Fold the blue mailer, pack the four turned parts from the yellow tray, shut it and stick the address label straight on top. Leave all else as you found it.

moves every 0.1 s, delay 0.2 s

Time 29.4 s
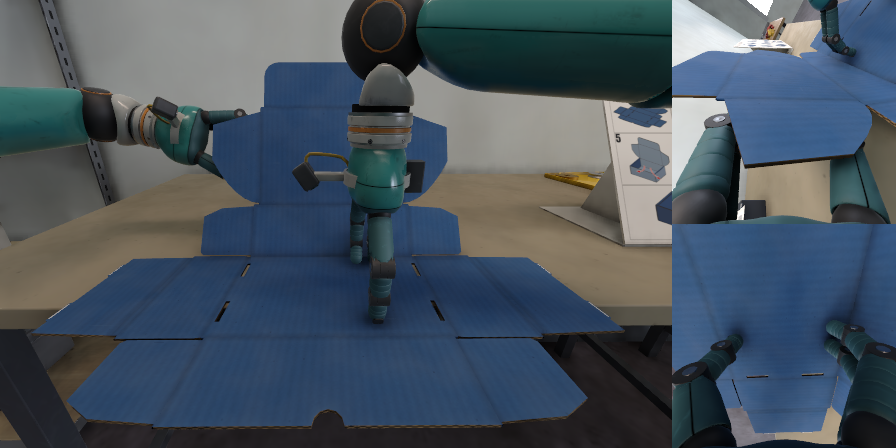C521 R508544317500600501500499600092t500445645i512554646m488554646e579490293 L470513360598522503482587453015t500517645i512484647m488484647e400500284 E500522

L500485482515510504500
L501487480515511504500
L501487479515511503500
L500490481513510502500
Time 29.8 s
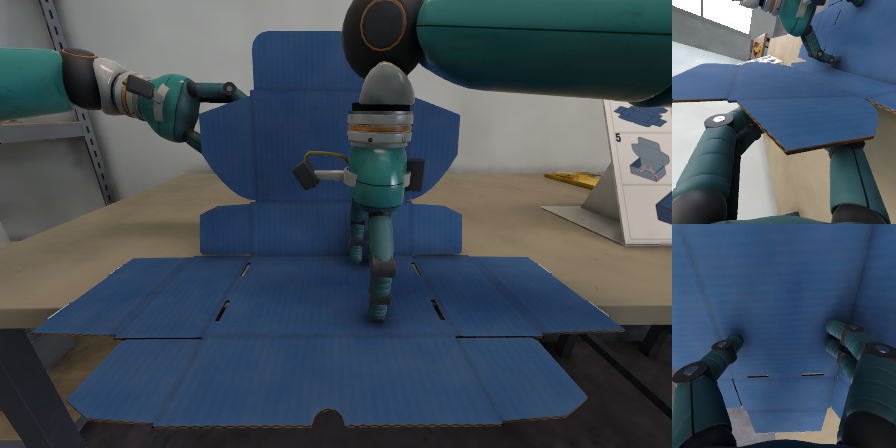C521 R508543317500600501500499600092t500445646i512554647m488554647e579489293 L470506352596528495471593478015t500517645i512485646m488484647e394497283 E500522

L499499497503503500500
L499507514491494498500
Rt500500499 L500512521486490497500i500499500
L500513521485490497500
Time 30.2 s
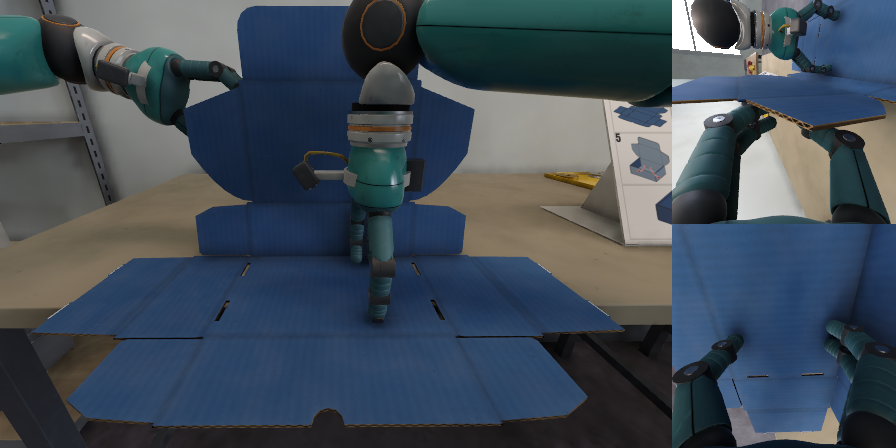C521 R508543317500600501500499600092t500445646i512554647m488554647e579490294 L470502345594532489467594496016t500517645i512484647m488484647e392496282 E500522

L500514520485490497500
L500515519486490496500i500501500
L499517518486490496500
Rt500500501 L499518517485490496500
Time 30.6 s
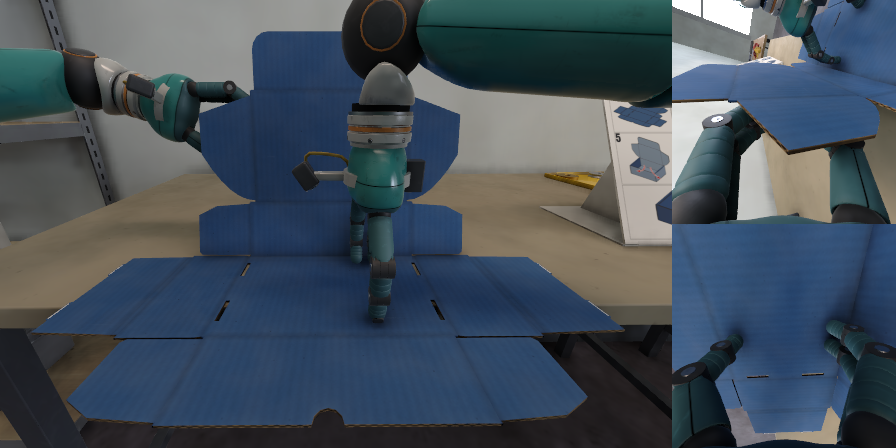C521 R508544317500600502500498600092t500445645i512554647m488554647e579490293 L470507354596527496473592471016t500517645i512483647m488484647e396498284 E500522

L500518516485491496500i500501500
L500519515485491497500i500501500e507503502
L500520514485491498500i500501500e505502501
L499521512485490499500e505504500
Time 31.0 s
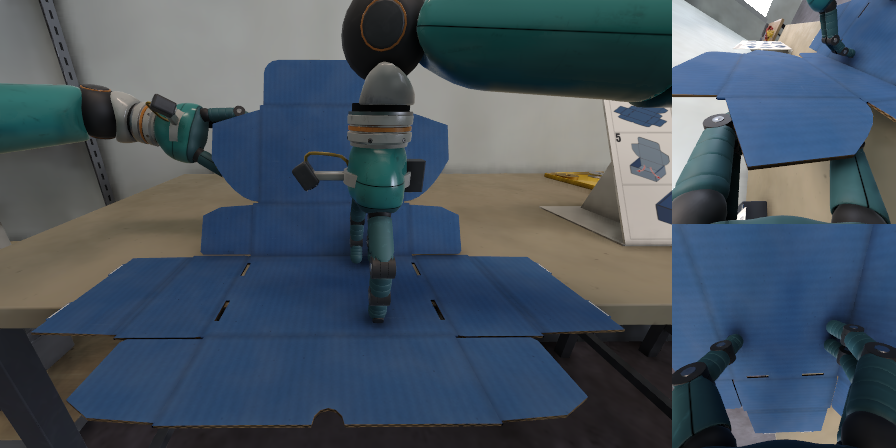C521 R508543317500600501500499600092t500445645i512554647m488554647e579490293 L470514361598521504484584448016t500517645i512483647m488484647e401501285 E500522

L499521510485491498500i500501500e505506499
L500521510485491498500i500501500
Rt500500501 L500523508485491498500
L500521507485491497500
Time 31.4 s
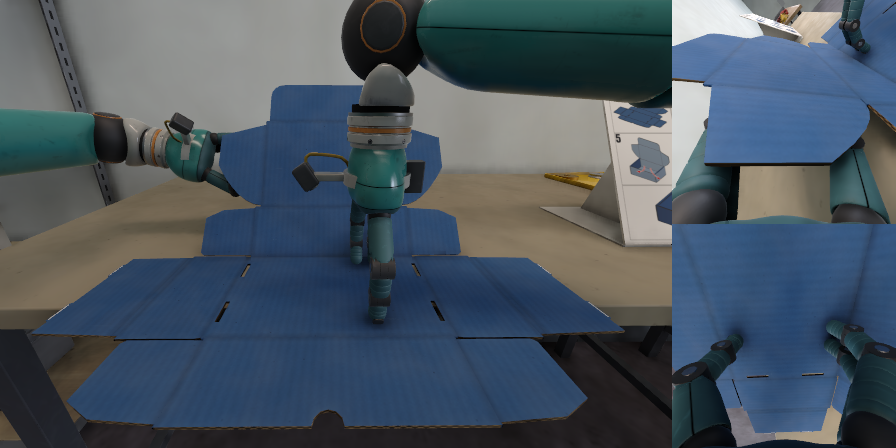C521 R508544317500600501500499600092t500445645i512554647m488554647e579490293 L470523366597520513494570429016t500517645i512484647m488484647e404502286 E500522

L500522506484491497500
L500520505486492498500
L499513504491495499500
L500505502i500499500
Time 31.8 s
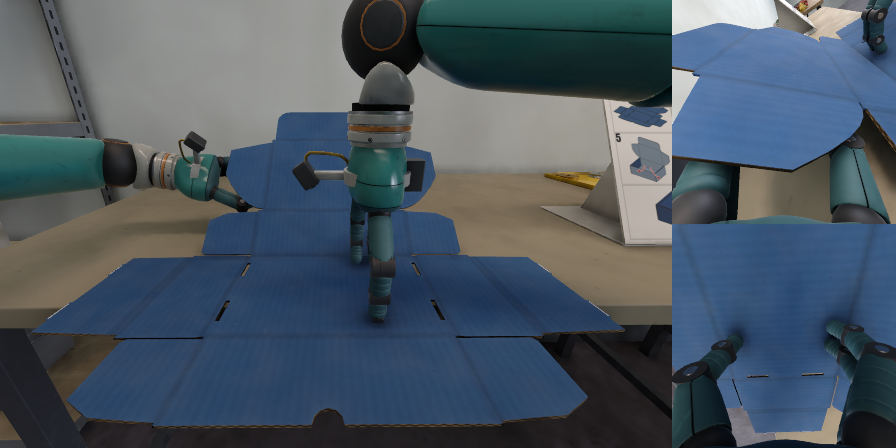C521 R508543317500600501500499600092t500445646i512554647m488554647e579490293 L470532370596521520507551414015t500517645i512485647m488484647e406505285 E500522

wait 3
Ri500499500
L500501501
L500501502
Rt500499500
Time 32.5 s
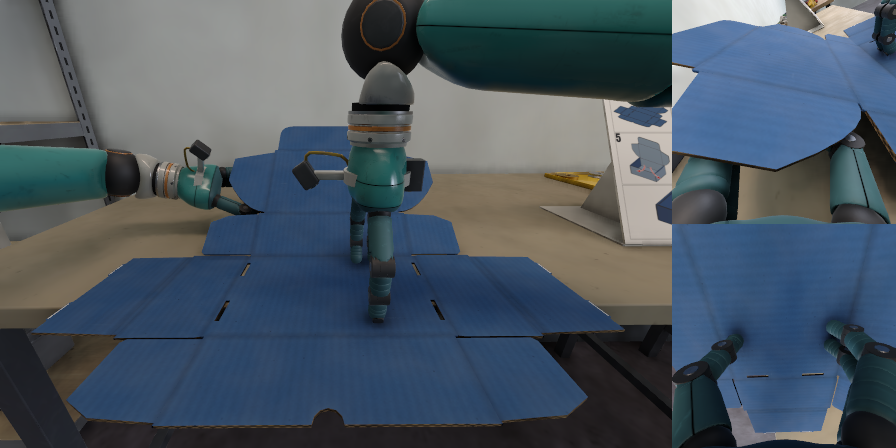C521 R508543317500600501500499600092t500445646i512554647m488554647e579489293 L470535370595521522511544411016t500517645i512484647m488484647e407506285 E500522

hold
hold
R513491499499500502500m500501500e516492497
R528476500499500504500
R542474502500499509500t500501500i500501500
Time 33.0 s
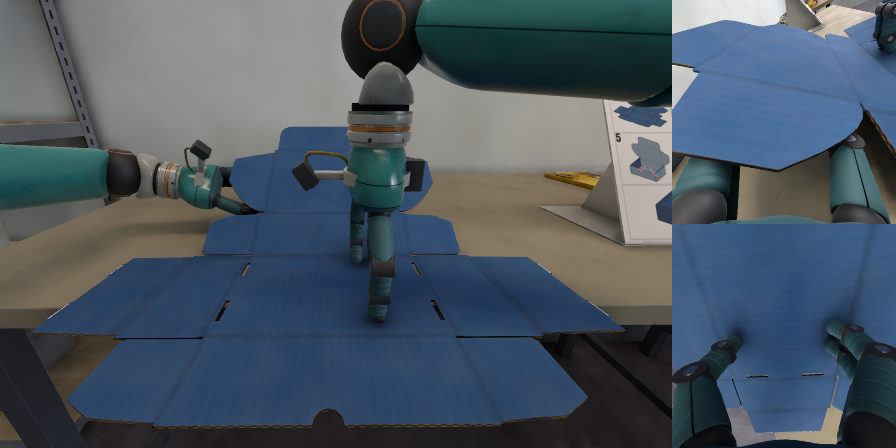C521 R508543317500600501500499600092t500445646i512554647m488554647e579489293 L470535371595521522511545411016t500517645i512484647m488484647e407506285 E500522

R551487500500498514500m500499500
R556496501500498516500
R556499501499498516500
R554506501499498516500
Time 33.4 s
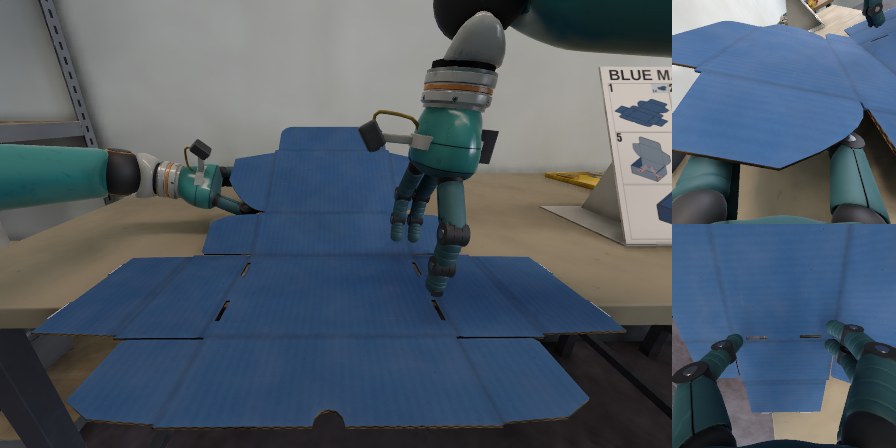C522 R524535317487599501499499600092t500445646i512554647m488555647e599485285 L470535371595521522511544411016t500517645i512484647m488484647e407506285 E500522

R549513502500498515500 Li500501500
R534519502500499511500
R519522502500500506500
R509520501500500503500
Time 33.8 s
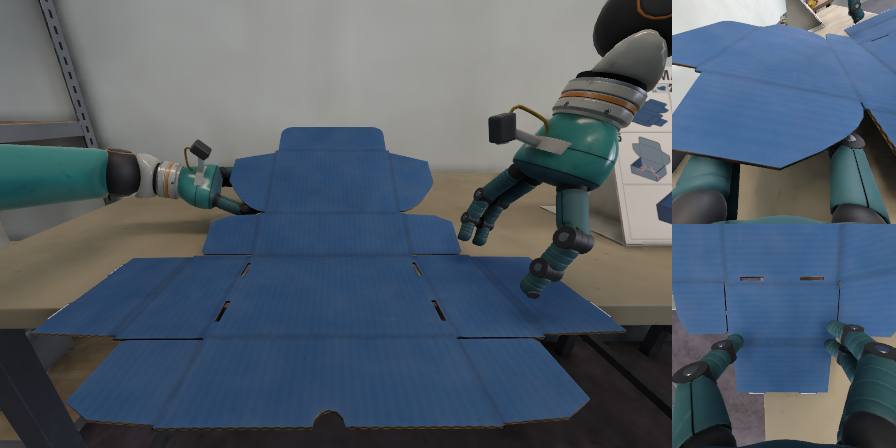C522 R546537317464593500496498600092t500445646i512554647m488554647e621484264 L470535371595521522511544411016t500517645i512484647m488484647e407506285 E500522

R505515500 L500499500501500500500
R505513499499500500500 L500492498506503501500
L500485497512507503500
Rm500501501 L501480497516509503500i500499500
